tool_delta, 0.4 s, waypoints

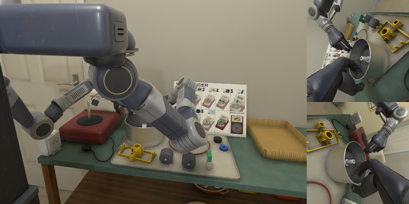R 51 402 940, 8 88 46, -98 0 18, 30, tips 15 25 124, 24 69 125, 6 69 125, -10 41 66, -21 39 60. L -144 402 976, 8 88 46, -99 0 17, 30, tips 15 -25 124, 24 -69 125, 7 -69 125, -10 -41 67, -21 -39 60. Base. Camera 542, 0 32 95, 100 -1 0

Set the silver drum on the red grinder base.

R516495534500500500484t500508500i500491500m500491500r500500500l500500500 L517495532500500500484t500492500i500509500m500509500r500501500l500500501 B500500500
